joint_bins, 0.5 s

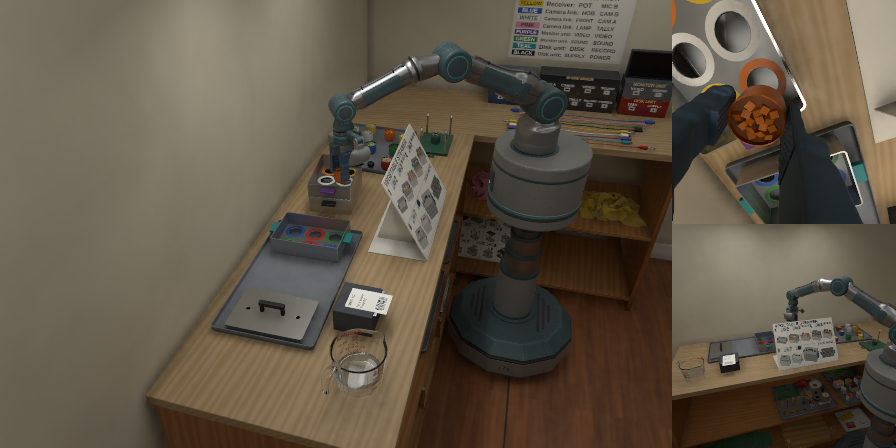R joints -32 57 54 0 68 -18, 647 390 151, 0 0 -100, -77 64 0, 46. Torso joints 252. Base. Camera 154 1964 1116, 26 -77 -58, -95 -30 -3

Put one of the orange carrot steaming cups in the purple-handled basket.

131 128 135 128 122 125 114 128 128 128 128
